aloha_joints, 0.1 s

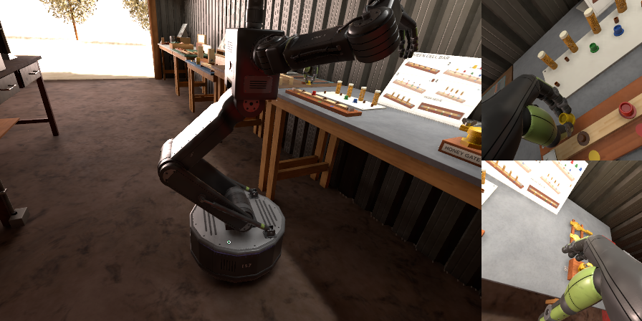R joints 117 66 -74 118 -90 98 -129, 408 -275 1095, 0 0 -100, 100 0 0, 96, tips 15 -12 123, 21 106 124, 4 106 125, -13 107 122, -28 104 102. L joints 96 76 -90 132 -123 77 -111, 433 297 908, 6 1 -100, -98 -17 -6, 12, tips 15 -32 124, 23 -58 125, 7 -60 125, -10 -41 59, -22 -41 53. Torso joints 311. Base. Camera -242 -1052 1132, 20 87 -45, 98 -20 5
[1.670, 1.333, -1.571, 2.301, -2.141, 1.336, -1.942, 0.13, 0.015, -0.032, 0.124, 0.023, -0.058, 0.125, 0.007, -0.060, 0.125, -0.010, -0.041, 0.059, -0.022, -0.041, 0.053, 2.041, 1.158, -1.297, 2.051, -1.579, 1.704, -2.256, 1.00, 0.015, -0.012, 0.123, 0.021, 0.106, 0.124, 0.004, 0.106, 0.125, -0.013, 0.107, 0.122, -0.028, 0.104, 0.102, 0.311, 0.000, 0.000, 0.000]

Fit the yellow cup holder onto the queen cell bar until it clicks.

[1.667, 1.387, -1.561, 2.375, -2.132, 1.354, -1.930, 0.00, 0.015, -0.036, 0.123, 0.023, -0.056, 0.125, 0.007, -0.058, 0.124, -0.010, -0.041, 0.060, -0.021, -0.041, 0.054, 2.041, 1.157, -1.297, 2.051, -1.580, 1.704, -2.256, 1.00, 0.015, -0.012, 0.123, 0.021, 0.106, 0.124, 0.004, 0.106, 0.125, -0.013, 0.107, 0.122, -0.028, 0.104, 0.102, 0.311, 0.000, 0.000, 0.000]
